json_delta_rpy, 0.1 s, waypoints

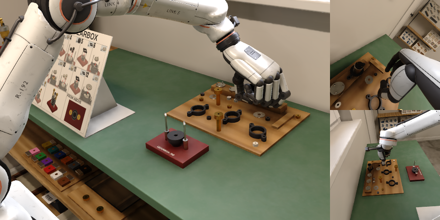R 761 -154 60, 4 0 -100, 16 -99 1, 18, tips 24 39 155, 24 94 157, 9 61 105, -15 57 93, -31 55 85. Base. Camera -20 -633 566, 58 65 -49, 71 -70 -8

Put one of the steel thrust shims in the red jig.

{"arm": {"position": {"x": 31.0, "y": 16.9, "z": -5.6}, "rotation": {"roll": 0.2, "pitch": -0.6, "yaw": 0.3}, "thumb": {"thumb_x": 0.1, "thumb_y": 0.1, "thumb_z": 0.0}, "index": {"index_x": -0.1, "index_y": 0.1, "index_z": -0.1}, "middle": {"middle_x": -0.1, "middle_y": 0.1, "middle_z": -0.4}, "ring": {"ring_x": -0.1, "ring_y": 0.1, "ring_z": 0.2}, "little": {"little_x": 0.5, "little_y": 0.1, "little_z": -0.4}}, "base": {"forward": 0.5, "left": -0.2, "turn_left": 0.0}}
